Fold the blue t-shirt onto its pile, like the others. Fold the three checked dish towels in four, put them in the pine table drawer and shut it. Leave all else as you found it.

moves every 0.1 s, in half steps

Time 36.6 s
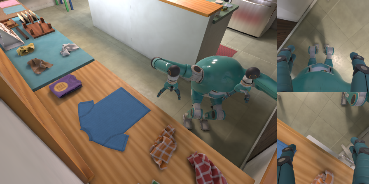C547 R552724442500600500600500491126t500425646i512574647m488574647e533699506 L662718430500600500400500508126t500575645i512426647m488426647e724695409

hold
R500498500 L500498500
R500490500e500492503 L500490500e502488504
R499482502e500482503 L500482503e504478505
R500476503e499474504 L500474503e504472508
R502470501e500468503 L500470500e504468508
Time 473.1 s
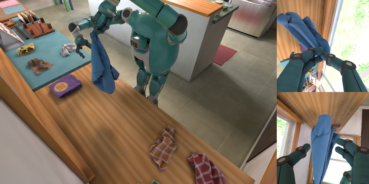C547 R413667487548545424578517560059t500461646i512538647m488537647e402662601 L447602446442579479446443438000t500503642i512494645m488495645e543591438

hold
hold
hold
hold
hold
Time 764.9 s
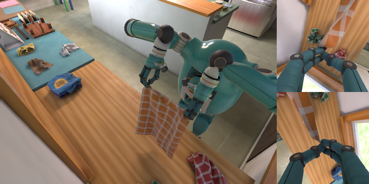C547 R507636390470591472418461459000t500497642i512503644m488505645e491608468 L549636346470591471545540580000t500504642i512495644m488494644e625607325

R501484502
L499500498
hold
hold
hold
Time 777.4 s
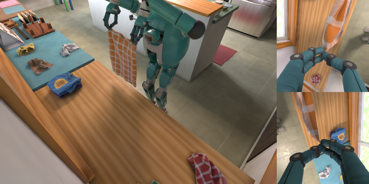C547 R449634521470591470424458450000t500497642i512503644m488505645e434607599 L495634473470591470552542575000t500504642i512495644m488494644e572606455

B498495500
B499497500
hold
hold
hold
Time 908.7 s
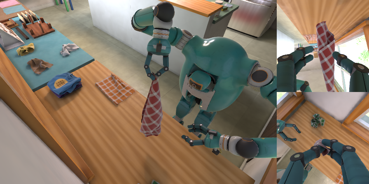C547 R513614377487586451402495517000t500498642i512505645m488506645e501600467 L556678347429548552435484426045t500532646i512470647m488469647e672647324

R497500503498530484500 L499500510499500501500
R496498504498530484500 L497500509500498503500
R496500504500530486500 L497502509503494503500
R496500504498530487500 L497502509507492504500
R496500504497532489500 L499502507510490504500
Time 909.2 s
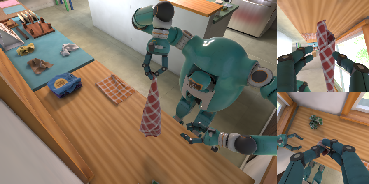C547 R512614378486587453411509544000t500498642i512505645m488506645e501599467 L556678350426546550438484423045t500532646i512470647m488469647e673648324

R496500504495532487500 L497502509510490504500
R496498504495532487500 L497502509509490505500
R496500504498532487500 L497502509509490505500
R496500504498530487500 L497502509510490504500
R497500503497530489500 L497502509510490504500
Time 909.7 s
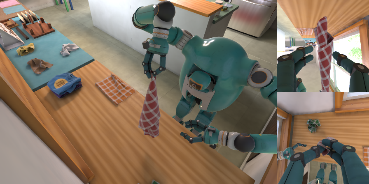C547 R511614379483588455429520567000t500498642i512506645m488506645e502598468 L555679352420538546446489416045t500532646i512470647m488469647e676649325

R496500504497532489500 L496504507509490503500
R496500504495532487500 L497502509509490503500
R496500504497532486500 L497502509509488505500
R496498504498532487500 L496502510509488505500
R497498503497530489500 L497502509510490504500
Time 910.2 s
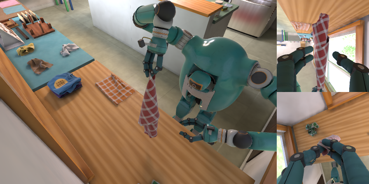C547 R509614380480589458455530584000t500498642i512506645m488506645e503597468 L554679354414531541456495411045t500532646i512470647m488469647e677650326

R497500503497530489500 L497502509510490504500
R497502503497532489500 L496502507510490504500
R497500503495532487500 L496502510509490505500
R497500503495532487500 L496504510506492505500
R497500503494534489500 L497502509503494506500
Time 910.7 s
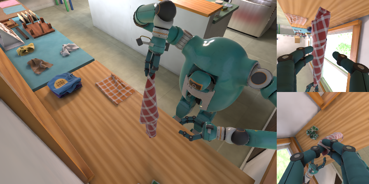C547 R509614381478589461485537592000t500498642i512506645m488506645e503596468 L553680357410524535464500407045t500532646i512470647m488469647e678652326

R499500501493534490500 L497500509502494504500
R499498501493534490500e507488504 L497502509500494506500
R497500503495536490500 L496502510500494506500
R499500504494536489500 L496502510503494506500
R499500501493534490500 L496502507503494506500
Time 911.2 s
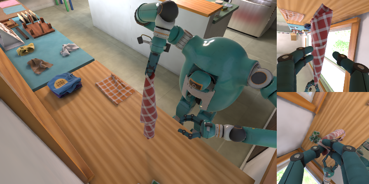C547 R508614382474589463520542589000t500498642i512506645m488506645e505593468 L552680359407519530469500405045t500532646i512470647m488469647e677653326

R499500501493534490500 L496502507500496506500
R499500501493534490500 L497502509500496506500
R499500501494534489500 L497504509503494506500
R499500501495536490500 L496502510503494506500
R499500501494536492500 L496502510502494504500
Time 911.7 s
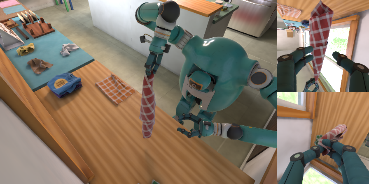C547 R507614382471590467551544574000t500498642i512506645m488505645e506592467 L551680361404514526474500403045t500532646i512470647m488469647e676656326

R499500501493534490500 L497502509500494506500
R499500501493534490500 L496502507500494506500
R499500501493534490500i500481490 L497502509503494506500
R500498500494532492500 L497502509503494506500
R500500500497520494500 L497502506
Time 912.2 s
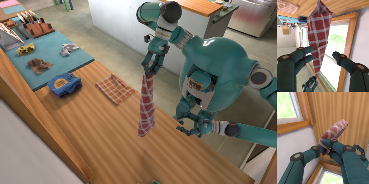C547 R507614383469590470573543553000t500498642i512506645m488505645e507591466 L550681363403509521479500402045t500532646i512470647m488469647e675659326

R500500500
hold
hold
hold
hold
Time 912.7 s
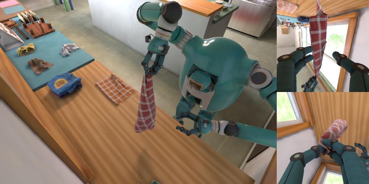C547 R507614383468590471576542549000t500498642i512506645m488505645e508591466 L550681364402508520480501402045t500532646i512470647m488469647e674659326

hold
hold
hold
hold
hold
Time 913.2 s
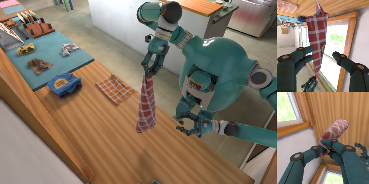C547 R507614383468590471576542549000t500498642i512506645m488505645e508591466 L550681363402508520480500402045t500532646i512470647m488469647e674659326

hold
hold
hold
hold
hold
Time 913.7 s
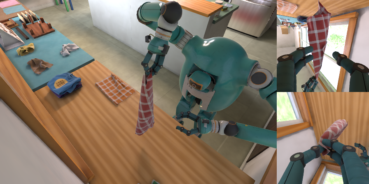C547 R507614383468590471576542549000t500498642i512506645m488505645e508591466 L550681363402508520480500402045t500532646i512470647m488469647e674659326

hold
hold
hold
hold
hold
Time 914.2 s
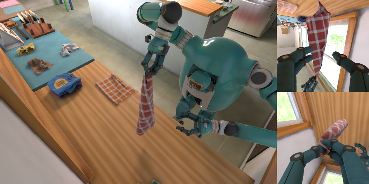C547 R507614383468590471576542549000t500498642i512506645m488505645e508591466 L550681363402508520480500402045t500532646i512470647m488469647e674659326

hold
hold
hold
hold
hold
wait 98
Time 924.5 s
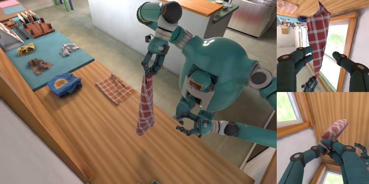C547 R507614383468590471576542549000t500498642i512506645m488505645e508591466 L550681363402508520480500402045t500532646i512470647m488469647e674659326

R496496496494514495500 L502508504500498506500
R491492492487528490500 L504514507500494511500
R490492490484534491500 L504518507503494514500
R491490492484534491500 L503516508502494516500
R493490490486534489500 L502516507500494514500
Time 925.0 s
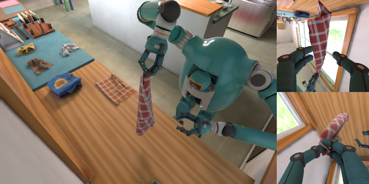C547 R505612381468589468589540522000t500498642i512506645m488505645e508590465 L550685365401497516484499401045t500532646i512470647m488469647e677672330

R490490490487532490500 L500516508502492513500
R490492490486532492500 L499518507503492514500
R490492490484534491500 L499518507503494514500
R491490492484534491500m500482490 L497516506502494513500
R491490492484532491500 L496516507500492514500
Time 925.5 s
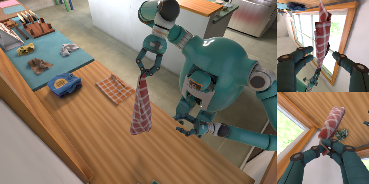C547 R502609378465588466594533488000t500498642i512506645m488505645e509589464 L550689367402485509491499400045t500532646i512470647m488469647e678689339

R490492490486532489500 L496518507500492514500
R490492490486532489500 L495518506502492513500
R490490490484532491500 L492516506500494511500
R490490490484532491500 L489516509500494511500
R491492492486532489500e508492497 L488518510502492510500
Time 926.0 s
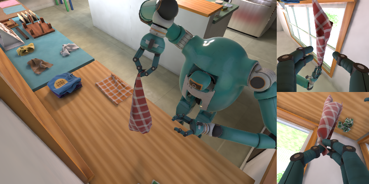C547 R499607375464586465588519457000t500498642i512507645m488505645e510589463 L548693368404474502498500400045t500532646i512470647m488469647e676700347

R491492492484532488500 L486518509502492510500
R491490492484530488500 L486518509499494510500
R490492490486530489500 L485518508499494510500
R488490489484532491500 L482516508500492511500
R493492490484530491500 L482514508500492511500
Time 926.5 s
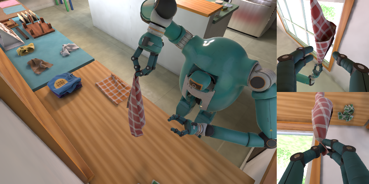C547 R497605373462585463572503431000t500498642i512507645m488505645e512587461 L543698370407464496505500400045t500532646i512470647m488469647e669707352

R496494496490518493500 L490510507
R499498499 L497504503
hold
hold
hold
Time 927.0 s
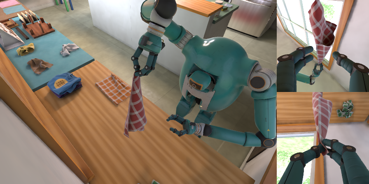C547 R496604372462584462569499428000t500498642i512507645m488505645e512587461 L543698371407463495506500400045t500532646i512470647m488469647e667709354

hold
hold
hold
hold
hold
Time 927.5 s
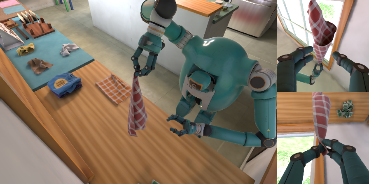C547 R496604372462584462569499428000t500498642i512507645m488505645e512587461 L543698371407463495506500400045t500532646i512470647m488469647e667709354

hold
hold
hold
hold
hold
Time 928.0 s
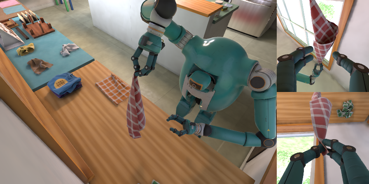C547 R496604372462584462569499428000t500498642i512507645m488505645e512587461 L543698371407463495506500400045t500532646i512470647m488469647e667709354

hold
hold
hold
hold
hold
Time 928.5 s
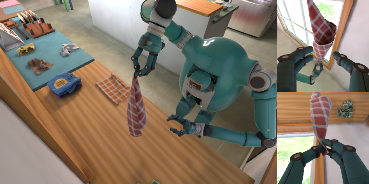C547 R496604372462584462569499428000t500498642i512507645m488505645e512587461 L543698371407463495506500400045t500532646i512470647m488469647e667709354

hold
hold
hold
hold
hold
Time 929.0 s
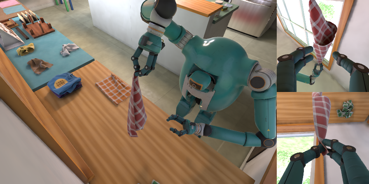C547 R496604372462584462569499428000t500498642i512507645m488505645e512587461 L543698371407463495506500400045t500532646i512470647m488469647e667709354

hold
hold
hold
hold
hold
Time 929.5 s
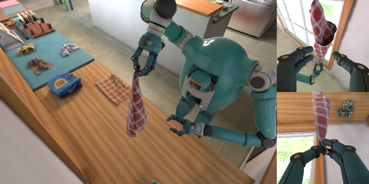C547 R496604372462584462569499428000t500498642i512507645m488505645e512587461 L543698371407463495506500400045t500532646i512470647m488469647e667709354

hold
hold
hold
hold
hold
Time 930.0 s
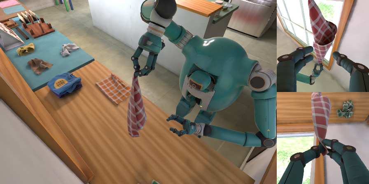C547 R496604372462584462569499428000t500498642i512507645m488505645e512587461 L543698371407463495506500400045t500532646i512470647m488469647e667709354

hold
hold
hold
hold
hold
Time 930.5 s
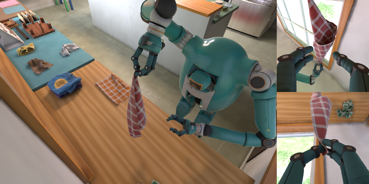C547 R496604372462584462569499428000t500498642i512507645m488505645e512587461 L543698371407463495506500400045t500532646i512470647m488469647e667709354

hold
hold
hold
hold
hold
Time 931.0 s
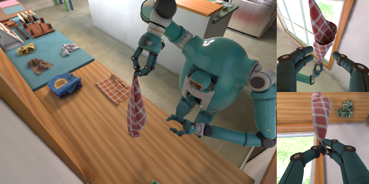C547 R496604372462584462569499428000t500498642i512507645m488505645e512587461 L543698371407463495506500400045t500532646i512470647m488469647e667709354

hold
hold
hold
hold
hold
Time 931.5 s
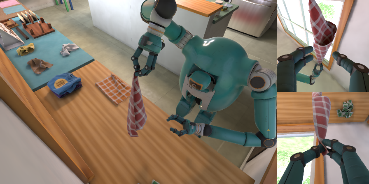C547 R496604372462584462569499428000t500498642i512507645m488505645e512587461 L543698371407463495506500400045t500532646i512470647m488469647e667709354

hold
hold
hold
hold
hold
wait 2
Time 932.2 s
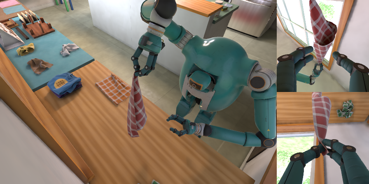C547 R496604372462584462569499428000t500498642i512507645m488505645e512587461 L543698371407463495506500400045t500532646i512470647m488469647e667709354

hold
hold
hold
hold
hold
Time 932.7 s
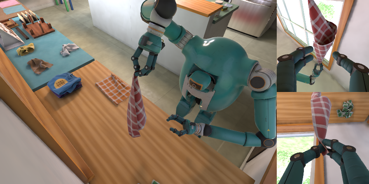C547 R496604372462584462569499428000t500498642i512507645m488505645e512587461 L543698371407463495506500400045t500532646i512470647m488469647e667709354

hold
hold
hold
hold
hold
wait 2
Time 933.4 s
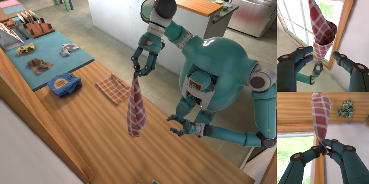C547 R496604372462584462569499428000t500498642i512507645m488505645e512587461 L543698371407463495506500400045t500532646i512470647m488469647e667709354

hold
hold
hold
hold
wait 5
L484500474501508501500
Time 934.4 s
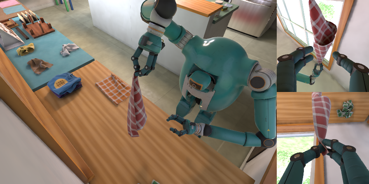C547 R496604372462584462569499428000t500498642i512507645m488505645e512587461 L542699371407463495505500400045t500532646i512470647m488469647e667709354

L465502447500516503500
L454500438499518501500
L453500445500518500500
L453500450501518501500
L453498453500518503500
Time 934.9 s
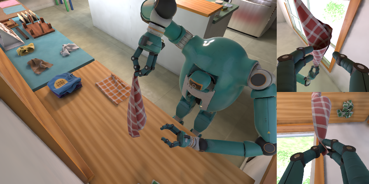C547 R496604372462584462569499428000t500498642i512507645m488505645e512587461 L530699356409460511488500401045t500532646i512469647m488469647e653696339

L451498459499516501500
L447498466500512500500
L443498476500510500500
L439496483500508500500
L432494491501508501500
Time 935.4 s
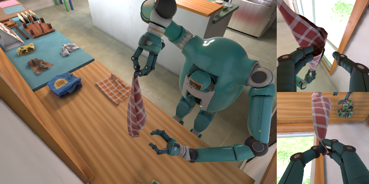C547 R496604372462584462569499428000t500498642i512507645m488505645e512587461 L515698348411459521478500403045t500532646i512469647m488469647e635689336

L433494495501508501500
L459498500
L487500499
hold
hold
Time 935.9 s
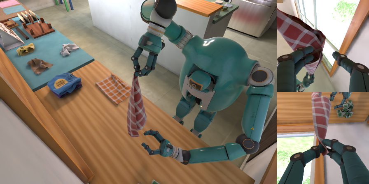C547 R497604372462584462569499428000t500498642i512507645m488505645e512587461 L508697348412459523475500403045t500532646i512469647m488469647e625687338

hold
hold
hold
L500502500
hold
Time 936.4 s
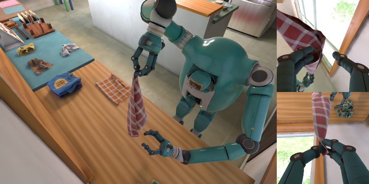C547 R496604372462584462569499428000t500498642i512507645m488505645e512587461 L508697348412459523475500403045t500532646i512469647m488469647e625687338

hold
hold
hold
hold
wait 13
L493496507500486497500t500497500i500503500m500503500
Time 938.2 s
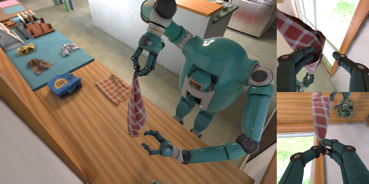C547 R496604372462584462569499428000t500498642i512507645m488505645e512587461 L507697348411459522476500403045t500532646i512470647m488469647e625687338

L486490515498474496500t500494499i500505499m500505499
L486488520500468494500t500497500i500504500m500504500
L486488517500470494500t500495499i500504499m500504499
L485488516500482497500t500486496i500511497m500511497e504542534
L479488511t500497500i500502500m500502500
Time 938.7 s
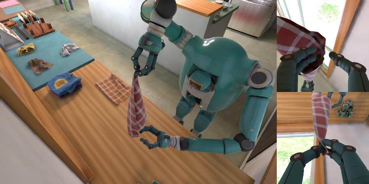C547 R496604372462584462569499428000t500498642i512507645m488505645e512587461 L503694352407463501498500400024t500520643i512479645m488479645e629698345

L473490505t500493498i500506499m500506499
L469488501t500505503i500498502m500498502
L465490500t500504502i500498501
L466490498
L479494496
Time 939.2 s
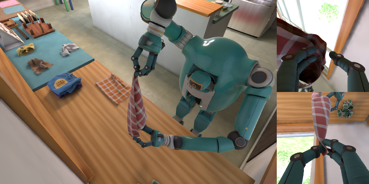C547 R496604372462584462569499428000t500498642i512507645m488505645e512587461 L494692352407462502498500400029t500524646i512477646m488478647e621697347

L493498499
hold
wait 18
Lt500498500i500502500m500502500
Lt500495499i500503500m500504499
L500500497t500498500i500501500m500502500
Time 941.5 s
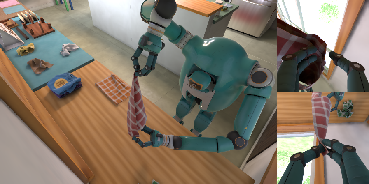C547 R496604372462584462569499428000t500498642i512507645m488505645e512587461 L494692352407463501498500400026t500522646i512478646m488479647e620696347

Lt500496499i500503499m500503499
Lt500487495i500510497m500510497
Lt500498500i500501500m500501500
Lt500493498i500506499m500506499
Lt500505502i500498501m500497501
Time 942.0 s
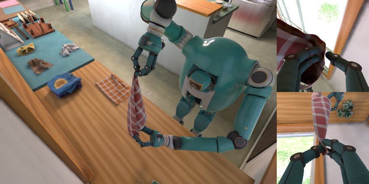C547 R496604372462584462569499428000t500498642i512507645m488505645e512587461 L494692351407463501498500400011t500514643i512485645m488486645e620696347

L500502497t500494498i500505499m500506499
Lt500503502i500499501m500499501
L500500500t500497500i500503500m500503500
Lt500504502i500499501m500497501
Li500499501
Lt500501501i500500501m500500501
Lt500496499i500502500m500502500
Lt500499500i500501500m500501500
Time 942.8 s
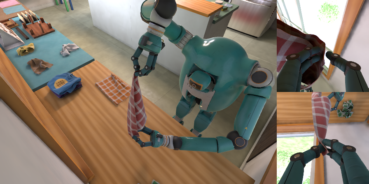C547 R496604372462584462569499428000t500498642i512507645m488505645e512587461 L494692351407463501498500400010t500514645i512486646m488487646e620696346

Lt500494498i500505498m500505498
Lt500500501i500501500m500501500
Lt500498499i500502499m500502499
L500500497t500489495i500509497m500509497
Lt500499500i500500501m500499500
L500500500t500492497i500506498m500506498
Lt500483491i500513494m500513494
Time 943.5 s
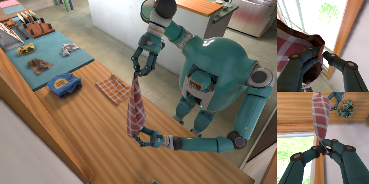C547 R496604372462584462569499428000t500498642i512507645m488505645e512587461 L494692351407463501498500400000t500508643i512491645m488491645e620696346

Lt500482490i500515493m500515494
hold
Lt500480488i500518491m500517492
Lt500479487i500519491m500517491
R500498500 Lm500517491
